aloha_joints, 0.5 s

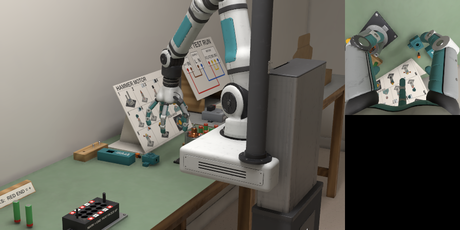R joints 25 9 128 0 36 -23, 446 -178 1010, 10 -5 -99, 99 -2 10, 127, tips 0 -73 146, 68 -22 147, 42 58 147, -42 57 146, -68 -22 146. Torso joints 722. Base. Camera -582 1463 1594, 50 -82 -27, -85 -52 0
[0.434, 0.159, 2.239, -0.004, 0.634, -0.407, 0.81, 0.000, -0.073, 0.146, 0.068, -0.022, 0.147, 0.042, 0.058, 0.147, -0.042, 0.057, 0.146, -0.068, -0.022, 0.146, 0.722, 0.000, 0.000, 0.000]

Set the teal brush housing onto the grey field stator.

[0.373, 0.223, 2.260, 0.007, 0.497, -0.920, 0.58, 0.000, -0.059, 0.146, 0.047, -0.015, 0.147, 0.029, 0.039, 0.147, -0.029, 0.039, 0.146, -0.047, -0.015, 0.146, 0.722, 0.000, 0.000, 0.001]
